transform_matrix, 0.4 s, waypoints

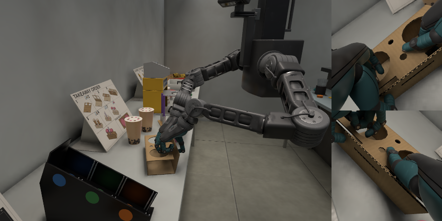R 488 246 783, -17 12 -98, 86 49 -10, 0, tips 54 105 71, 21 103 125, 0 88 123, -13 105 121. L 494 371 810, -5 0 -100, -100 -1 5, 27, tips 16 -18 106, 16 -76 107, 6 -44 75, -10 -40 66. Camera 515 1173 1246, 0 -96 -30, -100 0 0
right matrix: -0.472 0.865 -0.173 0.488 0.862 0.493 0.115 0.246 0.185 -0.095 -0.978 0.783; gripper: 0.000; thumb: 0.054 0.105 0.071; index: 0.021 0.103 0.125; middle: 0.000 0.088 0.123; ring: -0.013 0.105 0.121
left matrix: 0.014 -0.999 -0.049 0.494 -1.000 -0.014 -0.001 0.371 0.000 0.049 -0.999 0.810; gripper: 0.027; thumb: 0.016 -0.018 0.106; index: 0.016 -0.076 0.107; middle: 0.006 -0.044 0.075; ring: -0.010 -0.040 0.066

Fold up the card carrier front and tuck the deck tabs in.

right matrix: -0.459 0.863 -0.210 0.481 0.872 0.483 0.076 0.242 0.167 -0.149 -0.975 0.771; thumb: 0.055 0.105 0.073; middle: 0.000 0.089 0.122; ring: -0.014 0.093 0.124
left matrix: 0.014 -0.999 -0.052 0.495 -1.000 -0.014 -0.001 0.370 0.000 0.052 -0.999 0.809; thumb: 0.016 -0.019 0.106; index: 0.016 -0.077 0.107
